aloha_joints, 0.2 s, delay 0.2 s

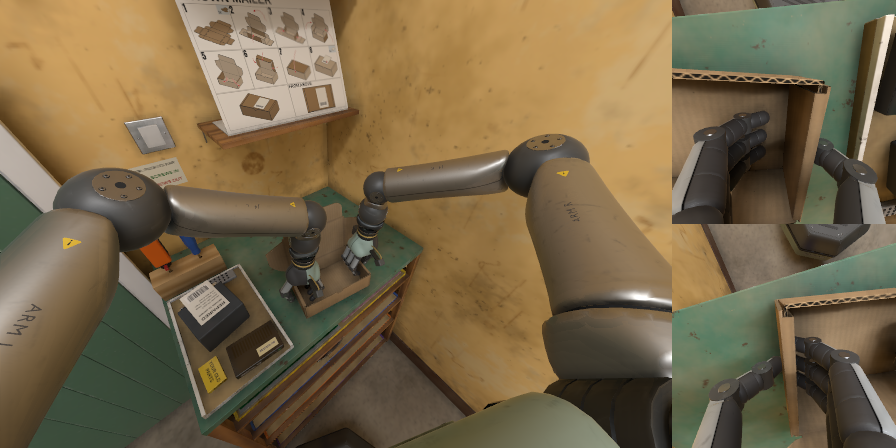R joints 104 38 -123 96 -59 9 44, 566 -223 877, 4 10 -99, -23 97 8, 3, tips 0 -9 141, 23 12 145, 0 12 145, -23 13 145. L joints 102 -7 -123 80 -66 17 99, 519 -27 865, 0 13 -99, -22 97 13, 40, tips 0 30 145, 23 -25 146, 0 -28 146, -23 -28 146. Torso joints 732. Base. Head -16 41. Camera 136 -26 1467, 72 -21 -66, -28 -96 0
[1.786, -0.123, -2.147, 1.388, -1.149, 0.299, 1.723, 0.32, 0.000, 0.030, 0.145, 0.023, -0.025, 0.146, 0.000, -0.028, 0.146, -0.023, -0.028, 0.146, 1.818, 0.662, -2.150, 1.668, -1.022, 0.166, 0.770, 0.03, 0.000, -0.009, 0.141, 0.023, 0.012, 0.145, 0.000, 0.012, 0.145, -0.023, 0.013, 0.145, 0.732, 0.000, 0.000, 0.000, -0.279, 0.714]

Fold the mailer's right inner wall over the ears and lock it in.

[1.781, -0.130, -2.155, 1.386, -1.151, 0.294, 1.723, 0.32, 0.000, 0.031, 0.145, 0.023, -0.030, 0.148, 0.000, -0.028, 0.147, -0.023, -0.028, 0.147, 1.814, 0.676, -2.143, 1.656, -1.010, 0.194, 0.748, 0.00, 0.000, 0.011, 0.130, 0.023, -0.001, 0.140, 0.000, -0.002, 0.139, -0.023, 0.000, 0.140, 0.732, 0.000, 0.000, 0.000, -0.279, 0.715]
